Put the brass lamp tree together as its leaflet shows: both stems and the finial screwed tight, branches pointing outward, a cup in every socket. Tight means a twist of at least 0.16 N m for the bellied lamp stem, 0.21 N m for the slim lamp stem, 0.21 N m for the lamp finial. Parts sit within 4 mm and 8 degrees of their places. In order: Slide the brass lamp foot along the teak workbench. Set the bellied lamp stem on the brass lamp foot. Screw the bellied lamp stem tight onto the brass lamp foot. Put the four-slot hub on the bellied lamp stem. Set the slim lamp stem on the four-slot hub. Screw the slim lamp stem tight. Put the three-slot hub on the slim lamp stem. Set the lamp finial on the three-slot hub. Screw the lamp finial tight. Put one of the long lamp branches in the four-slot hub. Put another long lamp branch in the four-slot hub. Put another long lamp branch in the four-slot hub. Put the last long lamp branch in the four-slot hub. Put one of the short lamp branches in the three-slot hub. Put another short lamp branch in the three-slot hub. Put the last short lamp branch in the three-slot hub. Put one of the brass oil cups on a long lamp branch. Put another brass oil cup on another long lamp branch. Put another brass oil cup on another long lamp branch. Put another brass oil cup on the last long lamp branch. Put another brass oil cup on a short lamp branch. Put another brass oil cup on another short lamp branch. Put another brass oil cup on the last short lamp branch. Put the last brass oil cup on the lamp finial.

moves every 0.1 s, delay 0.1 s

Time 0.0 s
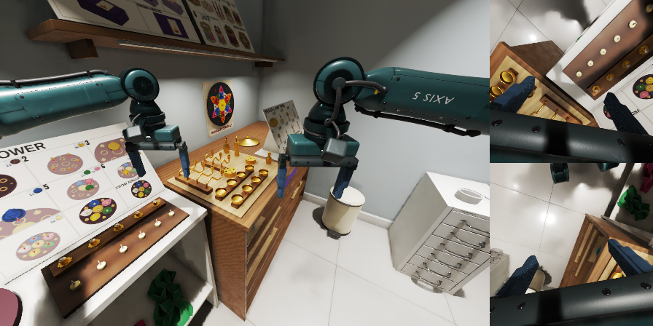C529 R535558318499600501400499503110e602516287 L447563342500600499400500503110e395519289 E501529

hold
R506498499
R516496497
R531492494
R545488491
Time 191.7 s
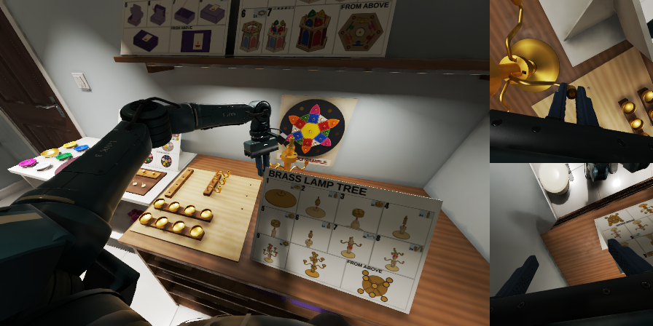C535 R625538257500600500410500543110e625517190 L518596364511597480414499449015e449535334 E525535

L499506500
L499506500
L500505500
L500505500
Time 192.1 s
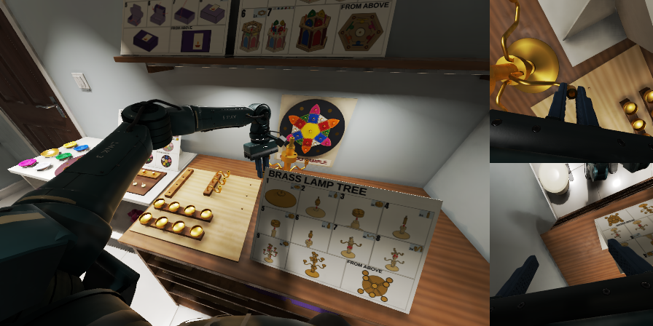C535 R625538257500600500410500543110e625517190 L517598364511597480414499450015e449536334 E525535

L500505500
L500505500
L500505500
L500505500e501499500
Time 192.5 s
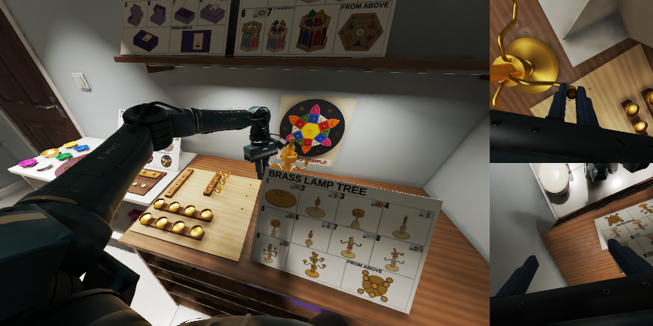C535 R625538257500600500410500543110e625517190 L518600364511597480414499449015e449537334 E525535

hold
L500501500
hold
hold
L500505500
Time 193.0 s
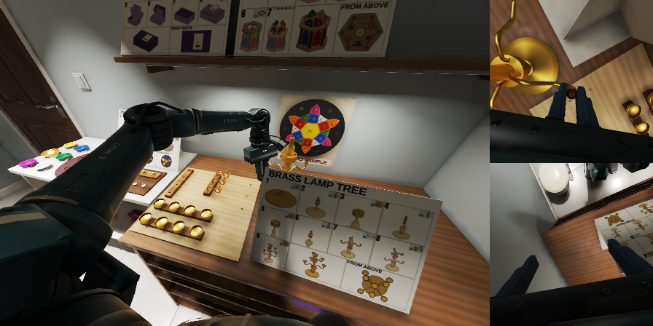C535 R625538257500600500410500543110e625517190 L518601364511597480414499449015e449537334 E525535

L500511500
L500510500
L500506500500500500513
hold
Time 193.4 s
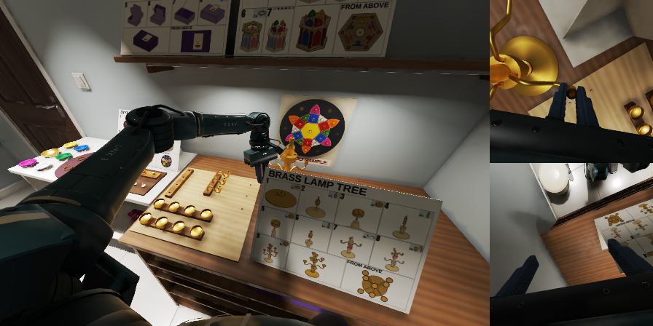C535 R625538257500600500410500543110e625517190 L518605364511597480414499449015e450538334 E525535

hold
hold
hold
hold
L499492502
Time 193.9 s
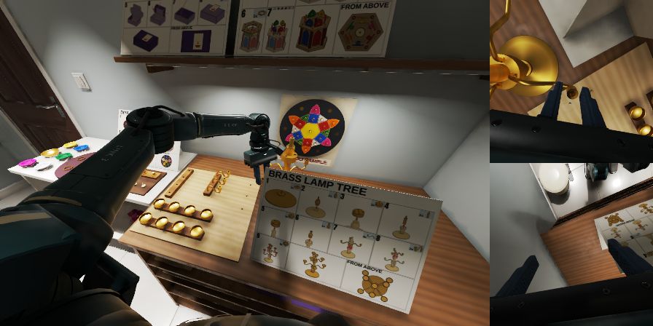C535 R625538257500600500410500543110e625517190 L518605364511597480414499449028e450538334 E525535

L497485504501497499500
L490486511503489498500
L482495519505480496500
L475506529505469493500
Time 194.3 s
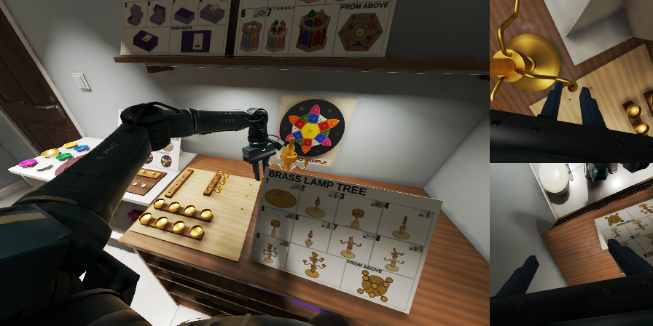C535 R625538257500600500410500543110e625517190 L515601367514598484419502441028e444536334 E525535

L470515535505462489500
L467520538504458486500
L466520538503458484500e459512489
L466519538500459482500e464511487
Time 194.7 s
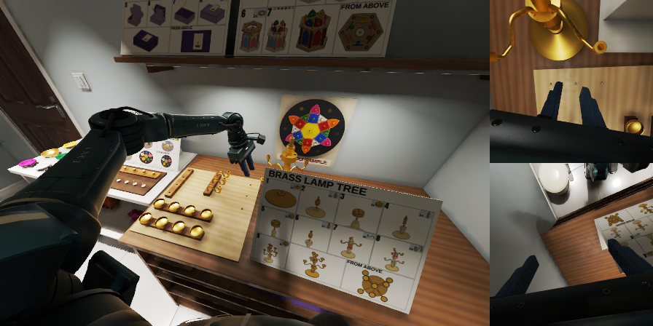C535 R625538257500600500410500543110e625517190 L504606380531595501456516411028e430539332 E525535

L467518537499461480500
L466519538497462477500
L466517537495464475500
L471514531495471479500
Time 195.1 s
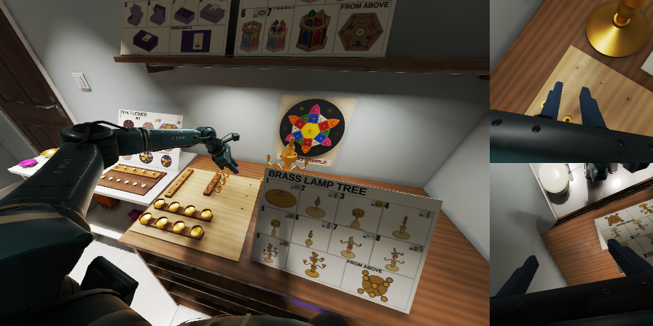C535 R625538257500600500410500543110e625517190 L490614395550584524517517403028e417546327 E525535

L480510523496480484500
L490505512498490491500
hold
hold
